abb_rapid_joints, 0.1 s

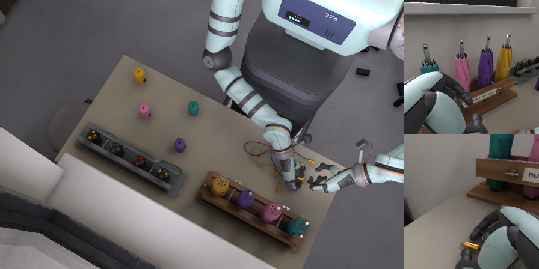R joints 36 2 -64 77 18 -43 98, 378 203 0, -17 67 -72, 98 18 -5, 8, tips 14 24 90, 15 53 92, 5 36 57. L joints 6 47 -4 124 92 -69 53, 400 193 181, -13 -70 -71, -98 17 0, 8, tips 15 -25 90, 15 -54 91, 5 -36 62. Torso joints 266. Base. Camera 754 12 1312, -26 -12 -96, -48 88 2
T_ROB_R: MoveAbsJ [36.0,2.4,-64.2,77.5,17.8,-43.3,98.4], vmax, fine, tool0;
T_ROB_R: g_MoveTo 8.1;
T_ROB_R: Set_thumb [14.3,24.3,90.5];
T_ROB_R: Set_index [14.6,53.5,91.7];
T_ROB_R: Set_middle [5.1,36.5,57.4];
T_ROB_L: MoveAbsJ [6.1,47.4,-3.5,124.3,92.4,-69.1,52.8], vmax, fine, tool0;
T_ROB_L: g_MoveTo 8.2;
T_ROB_L: Set_thumb [14.7,-24.6,90.4];
T_ROB_L: Set_index [14.6,-54.3,91.4];
T_ROB_L: Set_middle [4.9,-36.4,61.7];
Set_torso [265.8];
Set_base [0.0,0.0,0.0];

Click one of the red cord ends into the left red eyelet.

T_ROB_R: MoveAbsJ [36.0,2.5,-64.1,77.9,18.0,-43.7,98.4], vmax, fine, tool0;
T_ROB_R: g_MoveTo 8.0;
T_ROB_R: Set_thumb [14.3,25.4,90.4];
T_ROB_R: Set_index [14.2,54.4,92.0];
T_ROB_R: Set_middle [5.1,36.5,61.4];
T_ROB_L: g_MoveTo 8.6;
T_ROB_L: Set_thumb [14.7,-24.7,90.4];
T_ROB_L: Set_index [14.5,-54.1,91.2];
T_ROB_L: Set_middle [4.8,-36.5,62.0];
Set_base [0.0,0.1,0.0];
